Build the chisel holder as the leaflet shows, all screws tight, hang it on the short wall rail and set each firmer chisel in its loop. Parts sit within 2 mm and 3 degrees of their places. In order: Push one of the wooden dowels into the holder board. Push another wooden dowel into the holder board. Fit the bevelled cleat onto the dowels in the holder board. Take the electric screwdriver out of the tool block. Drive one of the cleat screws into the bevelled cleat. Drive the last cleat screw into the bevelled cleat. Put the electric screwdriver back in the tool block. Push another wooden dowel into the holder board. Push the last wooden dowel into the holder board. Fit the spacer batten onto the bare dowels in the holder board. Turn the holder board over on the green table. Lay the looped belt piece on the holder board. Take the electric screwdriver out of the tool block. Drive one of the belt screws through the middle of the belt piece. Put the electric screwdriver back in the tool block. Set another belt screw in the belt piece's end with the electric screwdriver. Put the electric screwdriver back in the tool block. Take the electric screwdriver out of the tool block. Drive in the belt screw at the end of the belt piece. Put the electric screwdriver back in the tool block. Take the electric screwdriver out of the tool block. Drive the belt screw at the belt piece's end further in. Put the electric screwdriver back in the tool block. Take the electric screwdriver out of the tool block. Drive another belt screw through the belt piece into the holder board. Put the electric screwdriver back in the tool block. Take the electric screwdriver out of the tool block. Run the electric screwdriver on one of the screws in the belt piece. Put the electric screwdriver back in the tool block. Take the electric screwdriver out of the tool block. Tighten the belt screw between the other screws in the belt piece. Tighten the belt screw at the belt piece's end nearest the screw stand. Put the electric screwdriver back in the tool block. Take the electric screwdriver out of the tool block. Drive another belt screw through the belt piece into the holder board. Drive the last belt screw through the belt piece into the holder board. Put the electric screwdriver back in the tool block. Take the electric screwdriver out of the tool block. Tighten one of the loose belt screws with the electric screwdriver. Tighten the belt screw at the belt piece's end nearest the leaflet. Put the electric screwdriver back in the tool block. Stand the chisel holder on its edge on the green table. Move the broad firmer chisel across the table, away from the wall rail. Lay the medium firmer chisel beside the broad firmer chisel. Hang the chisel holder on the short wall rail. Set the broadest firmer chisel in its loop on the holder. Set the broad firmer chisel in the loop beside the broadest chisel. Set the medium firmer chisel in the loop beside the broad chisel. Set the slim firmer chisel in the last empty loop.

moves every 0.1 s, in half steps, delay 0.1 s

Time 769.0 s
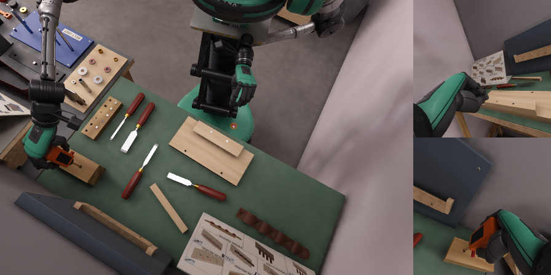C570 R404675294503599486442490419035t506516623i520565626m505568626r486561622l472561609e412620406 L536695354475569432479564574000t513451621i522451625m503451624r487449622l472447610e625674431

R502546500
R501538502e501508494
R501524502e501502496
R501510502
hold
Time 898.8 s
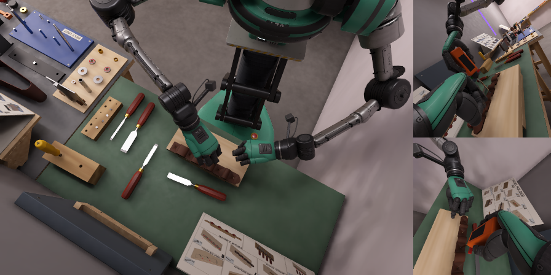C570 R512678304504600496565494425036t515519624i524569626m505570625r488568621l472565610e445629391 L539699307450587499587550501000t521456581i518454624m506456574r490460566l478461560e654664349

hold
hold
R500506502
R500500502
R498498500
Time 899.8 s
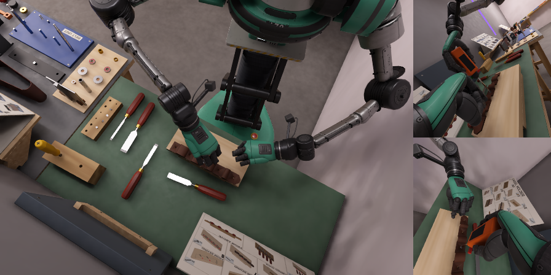C570 R512678304504600497565495424036t516519624i524569626m505570625r488568621l472565610e445629391 L539699307450587499587550501000t521456581i518454624m506456574r490460566l478461560e654664349

R501496502
R501494502
R501490502
R501488502
R503490503e499490498
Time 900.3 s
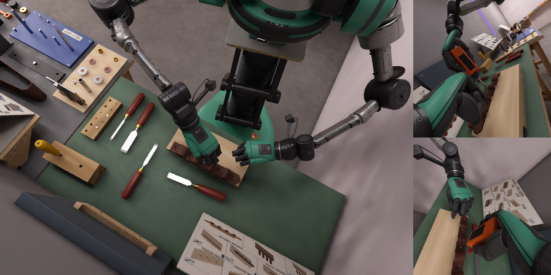C570 R512677304504600496565495424036t517519624i524569626m504569625r488567621l472565610e445629392 L539699307450587499587550501000t521456581i518454624m506456574r490460566l478461560e654664349

hold
R500496500
hold
hold
hold
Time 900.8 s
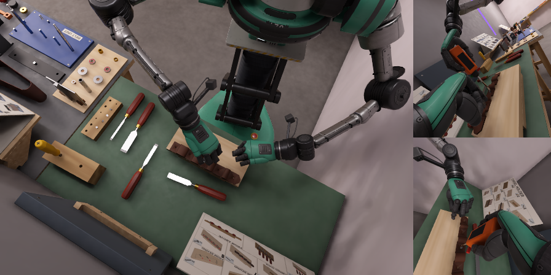C570 R513676304504600497565495424035t519518624i524569626m504569625r488566620l472565610e445628391 L539699307450587499587550501000t521456581i518454624m506456574r490460566l478461560e654664349

R490498490503500497500t502541486r501497500
R482498481505500495500
R485498484
R495496495
hold
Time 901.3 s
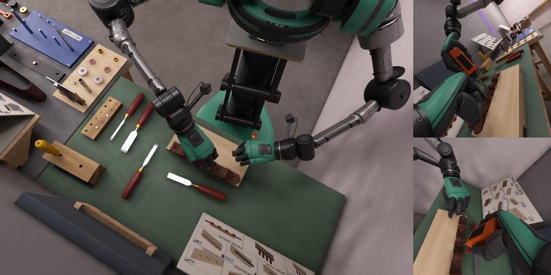C570 R510677301507600500565495424035t518518624i524569626m504569625r489566621l472565610e445628390 L538699307450587499587550501000t521456581i518454624m506456574r490460566l478461560e654664349

Rt501541486m501485494r501496499
hold
R500498500
hold
hold
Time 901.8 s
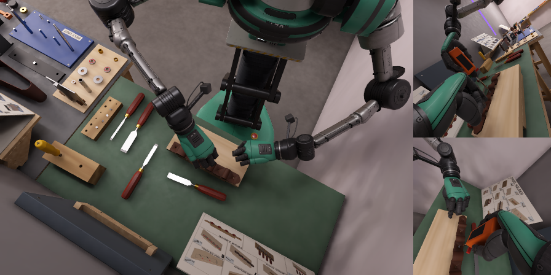C570 R510676302507600499565495424036t518518624i524569626m506569625r489566621l472565610e445628390 L539699307450587499587550501000t521456581i518454624m506456574r490460566l478461560e654664349

hold
R502498500
hold
hold
R500496500
hold
Rt500541486
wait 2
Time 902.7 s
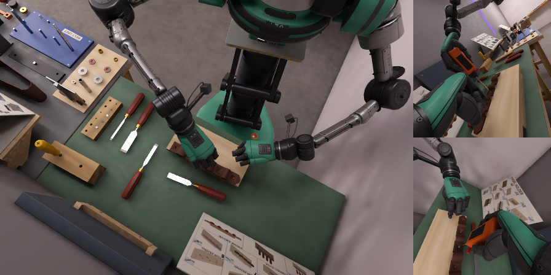C570 R510676301507600499565495424036t517518624i524569626m506569625r489566621l472565610e445628390 L539699307450587499587550501000t521456581i518454624m506456574r490460566l478461560e654664349

R502500500
R501502502
R501502502
R500502502
R500502500
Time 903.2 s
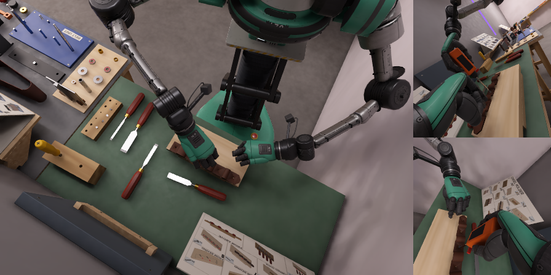C570 R510677302507600499565495424036t517518624i524568626m506569625r489566621l472565610e445629390 L539699307450587499587550501000t521456581i518454624m506456574r490460566l478461560e654664349

R500504502
hold
hold
R500504500
hold
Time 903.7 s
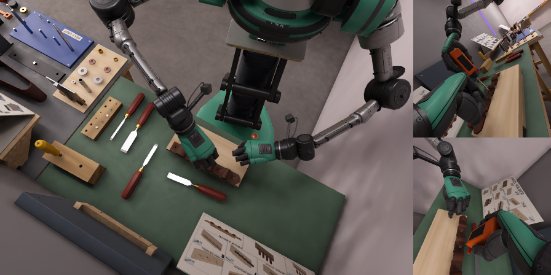C570 R510677302507600499565495424036t517518624i524568626m506569625r489566621l472565610e445629390 L539699307450587499587550501000t521456581i518454624m506456574r490460566l478461560e654664349

hold
hold
hold
hold
hold
